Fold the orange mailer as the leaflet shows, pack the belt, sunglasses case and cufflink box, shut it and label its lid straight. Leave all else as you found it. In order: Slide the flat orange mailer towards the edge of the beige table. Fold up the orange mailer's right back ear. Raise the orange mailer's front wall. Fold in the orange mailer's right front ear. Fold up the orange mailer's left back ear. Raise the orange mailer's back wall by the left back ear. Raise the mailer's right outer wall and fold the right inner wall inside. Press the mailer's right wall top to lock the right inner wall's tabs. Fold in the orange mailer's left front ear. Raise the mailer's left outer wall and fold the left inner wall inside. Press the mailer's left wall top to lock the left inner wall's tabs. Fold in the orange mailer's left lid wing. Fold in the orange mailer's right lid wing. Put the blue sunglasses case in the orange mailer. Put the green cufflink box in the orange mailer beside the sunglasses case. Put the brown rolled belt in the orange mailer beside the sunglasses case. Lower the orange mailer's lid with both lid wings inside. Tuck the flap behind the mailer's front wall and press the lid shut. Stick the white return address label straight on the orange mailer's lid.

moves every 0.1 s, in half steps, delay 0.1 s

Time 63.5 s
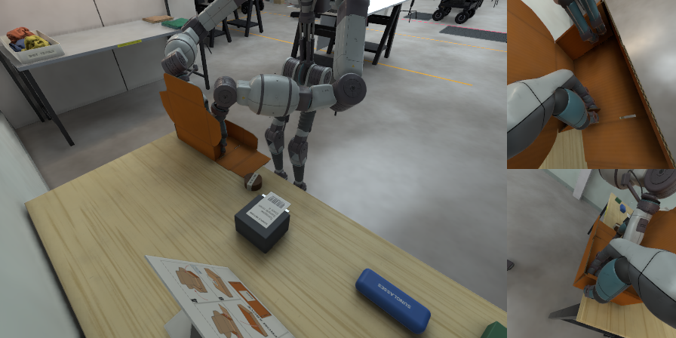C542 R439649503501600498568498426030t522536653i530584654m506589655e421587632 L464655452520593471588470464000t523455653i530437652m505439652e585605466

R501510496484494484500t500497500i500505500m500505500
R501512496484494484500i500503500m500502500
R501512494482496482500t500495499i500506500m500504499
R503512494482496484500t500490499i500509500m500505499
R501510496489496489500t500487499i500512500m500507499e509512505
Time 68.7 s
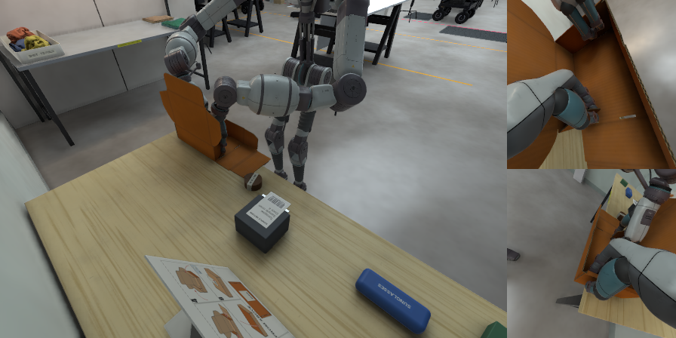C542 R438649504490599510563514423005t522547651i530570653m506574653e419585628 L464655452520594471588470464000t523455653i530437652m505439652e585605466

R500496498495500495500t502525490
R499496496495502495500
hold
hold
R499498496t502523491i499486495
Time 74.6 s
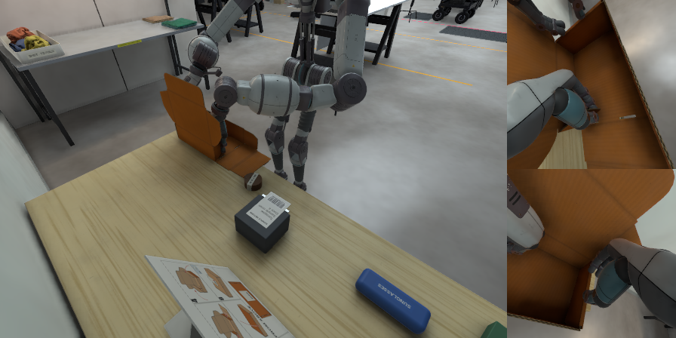C542 R429637494493600506423498436044t520526653i530590654m506590655e433603621 L465655452520593471588470464000t523455653i530437652m505439652e585605466

R496546503t503500501
hold
hold
R496542503t504499501i501502500 L500514498
R496538503t505499501 L500504498t501475491i499511496m501505498
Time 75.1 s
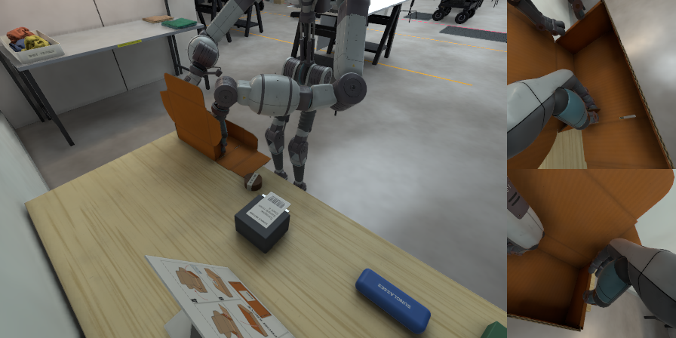C542 R429637494493600505423498436044t519526653i529590655m506590655e433603620 L465655452520594471588470464000t523455653i530437652m505439652e585605466

R496534503 L507502495t500491497i500504498m500502499
R496528503i501502501 L515502490t500501500i500501500m500500499
R496524503t506499501 L513502490i501500499m500500499
R496520503 L505494493t500501500m500500499
R498516502500500502500 L506458497497500496500i500499500
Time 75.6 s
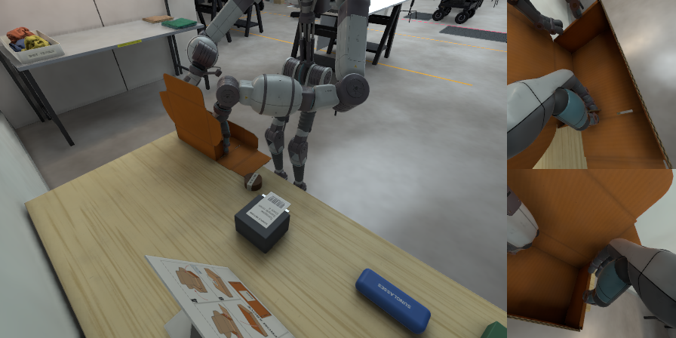C542 R429637494493600506424498436044t520525653i530589655m506590655e432603620 L467655451521593470588469463002t523458654i530436652m505436653e587605465

R500514502t506500501i500504501 L510420499t500501499i500497500m500499499
R502508500 L509406507t500505499i500491501m500492500
R502502502 L510418515500496500500t500501499i500495501
R502486502t497500500i500500499 L518450518503486506500t499503500i500493502m500490501
R504474501500496500500t496500499i500499499 L533484518504474512500t499504500i500492501m501492501
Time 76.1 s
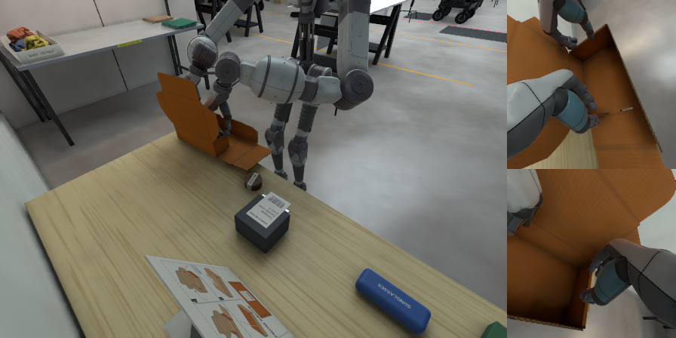C542 R428636494492599506424497436046t526525654i530593656m506590655e432603621 L469634452521593469589469466012t523461653i530429653m505428653e588600461

R513484492502484498500t496500499i500498499 L543506519504466514500t499507500i500488501m501490501
R520498485501470496500 L542506515504466516500t499510500i500487501m500490501
R524506481501464494500 L540506515504466516500t500511501i500487501m500489501
R524508481501462494500e483480506 L541506517504466516500t500509500i500490500m500490500
R524508481501462492500 L541504517504466516500t500505500i500494500
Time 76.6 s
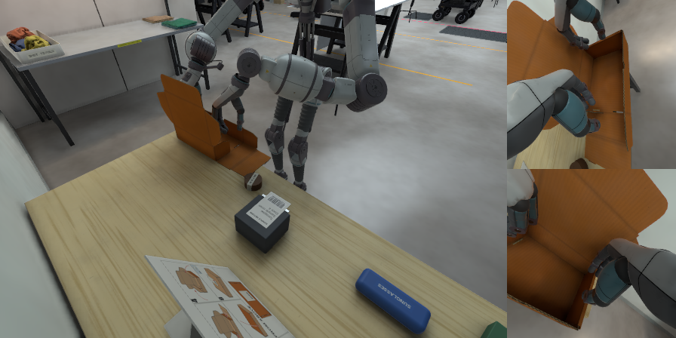C542 R433632490493600505440499420045t522525653i530591654m506590655e430600621 L480633457515596478598483494040t521473653i530412655m506413655e603605465

R524508481501462492500 L540504515502466516500m500497500
R524506481501462494500 L541504517502468516500
R526506480501462494500 L543504519504468516500
R526508480501462492500 L543504517504466516500
R522510481501462492500 L541504517502466516500
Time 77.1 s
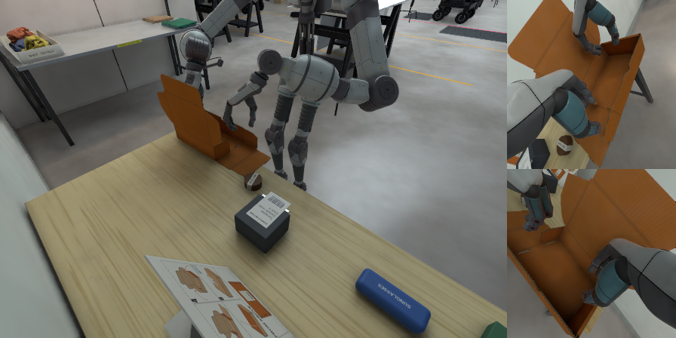C542 R440633485496600504471503404045t522525653i530591654m506590655e426595620 L490632462505599484597499524047t521476653i530408655m506408654e620610475

R518528483499468494500 L539504517502466516500
R513550488499478496500 L541502517502468514500
R509582495501488496500 L541504517504468514500e543528565
R504596499500496498500 L541502517502466516500
R502582502 L541502519502466516500
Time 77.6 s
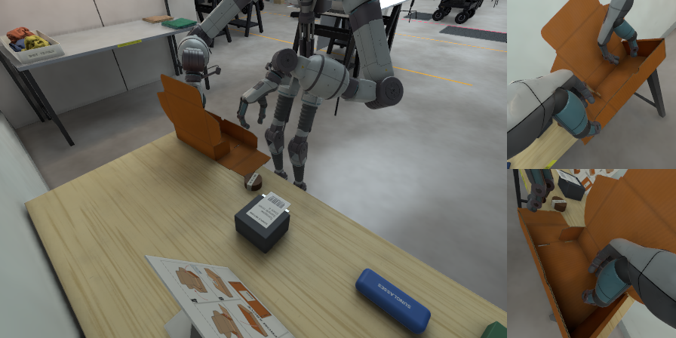C542 R443645481499600504493504400045t522525653i530591654m506590655e426595618 L500632466494599488584512553047t521476653i530408655m506408654e633617490

R500552502 L539504519502468514500
R500536502 L532520516502472512500
R502536502 L526538511501478508500
R500526502 L513530506501488504500
Ri500502501 L504516501
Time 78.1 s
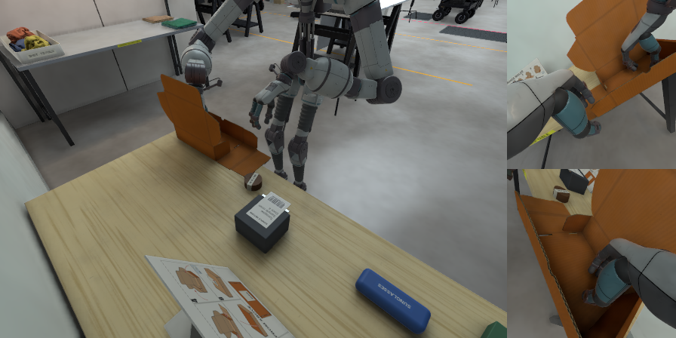C542 R443655481499600502492502400044t522525653i530589654m506590654e430600619 L509636470485598487566519572047t521476653i530408655m506408654e643623509

Rm500501500
hold
Ri500504502m500502501 L498504498
L496524503
Rt499501500i500505502 L495546507500498500500
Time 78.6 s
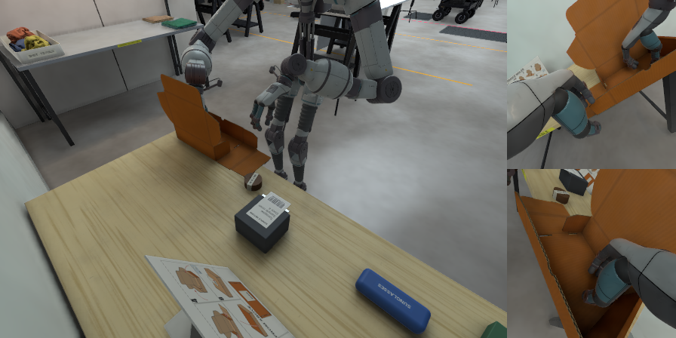C542 R443655481499600501492501400044t522525653i530588654m506590654e430600620 L509638470486598487566520573047t521476653i530408655m506408654e644623511

L495556507502496500500
Ri500506502 L492552503e501508520
Re497498492 L482532486e486506498
L469510466e469506480
Ri501507501 L458498459e456508472
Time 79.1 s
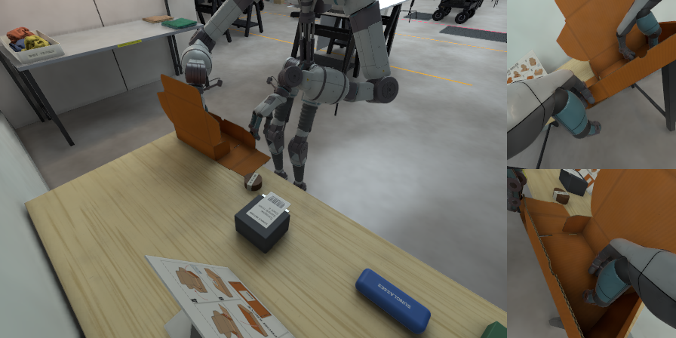C542 R443655481499600500492500400044t521526653i529589655m506591655e430600620 L506649470486598487565519574047t521476653i530408655m506409654e643625516

L453498464m500499500e450510474
Ri501508501m500500499 L448498477e445514481
L446496491e442514490
Ri501509502m500499500 L446498507e443516499
L450496517e446516507
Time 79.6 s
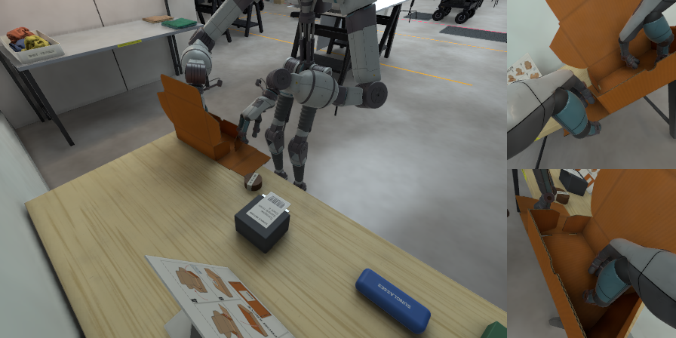C542 R443655481499600501492501400044t521526653i530589654m506591654e430600620 L494648464486598487565519574047t521476653i530409655m506408654e630628510

L456500530e456516516
Ri501510501 L465500537t500498500i500502500m500502500e464514519
L476500529t500495500i500506500m500505500
Ri501510501 L484500516t500491500i500501500m500509500
L489500508500500500500t500489500i500499500m500510500
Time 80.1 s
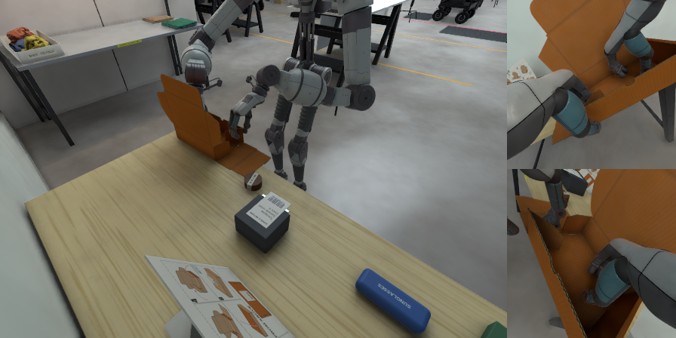C542 R443655481499600501492501400044t521526653i530589654m506590655e430600620 L485648472486598487564519574041t521473653i530412655m506411655e619632514

Ri501510502 L489500508t500489500i500497500m500511500
L489500508t500490500m500505500
Ri501511502 L489498508t500497500m500505500
L491500507t500497500m500504500
L491500507t500500499i500503499m500501499
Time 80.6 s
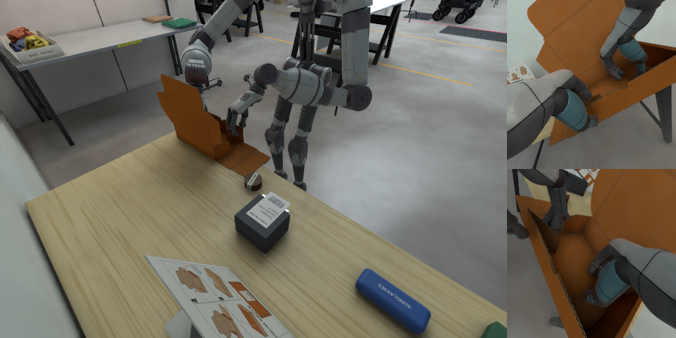C542 R443655481499600501492501400044t521526653i530589654m506590655e430599620 L483647474486598487564519574024t522460653i530409655m506422655e617633516

L489500508t501492497i500508498m500503498
Ri501512502 L489500508t501485495i500513498m500505498
L493500505t502481493i500513497m501507497
Lt501486495i500509498
Lt502490497m500505498
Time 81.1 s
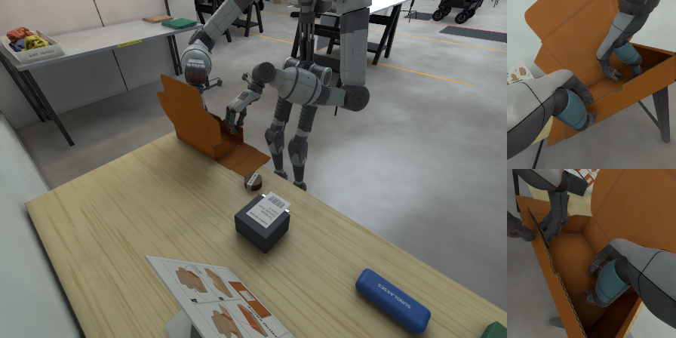C542 R443655481499600501492501400044t521526653i530590655m506590655e430599620 L481647477486598487564519574005t522450649i530422652m506426653e614634517

Ri500512501 Lt502489496i500504499m500506498
hold
Ri500513501 Lt501491497m500505498
L496500497t501497499i500501500m500501499
L493500495t500501500i500499500m500499500
L493498493
Lt501500500i500498500m500498500
L495500493t501499499
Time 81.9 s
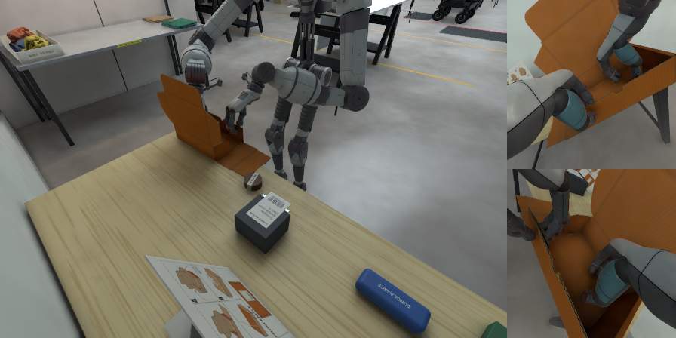C542 R443655481499600501493501400044t521526653i530590654m506590655e430599620 L481647476486598487564519574008t521453651i530422652m506426653e614634517

Ri501513502 L493494493t501498499
L493462493t501500499i500496500m500496500
L499430490t501511500i500488501m500489500e476494473
L523424477t500520501i500481502m500486501e499488462
L550442463504498501500t500524502i500482502m500485501
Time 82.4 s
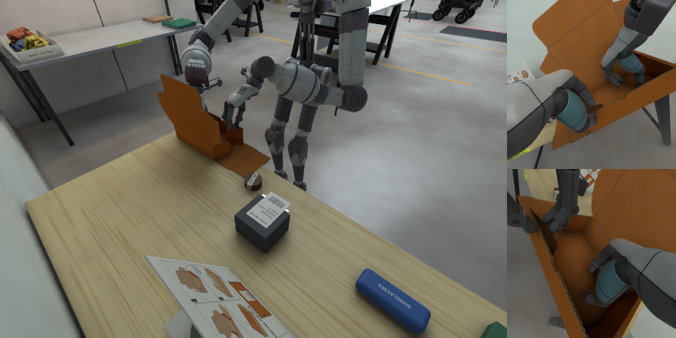C542 R443655481499600501493501400044t521526653i530591655m506590655e430599620 L480638475486598487564519574018t522457651i530416653m506421653e611634514

L555472458515496508500t499517502m500489501
L551496459526494515500t500508501
Ri501512501 L547510461531492518500i501500500m500497500
L543508462529492518500i500501500
L544510464529492518500i500502500
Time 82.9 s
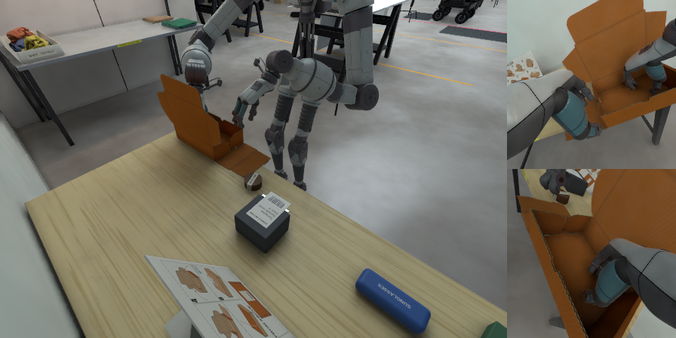C542 R443655481499600500493500400044t521526653i530591655m506590655e430600620 L493631467477597502560513579058t521480653i530399655m505405654e623631511

Ri501511501 L546510464529492518500i500503500
L548512463531492518500i500503500
L545512462531492518500i500503500
L546512464529490518500
L546512464529490518500i500502500
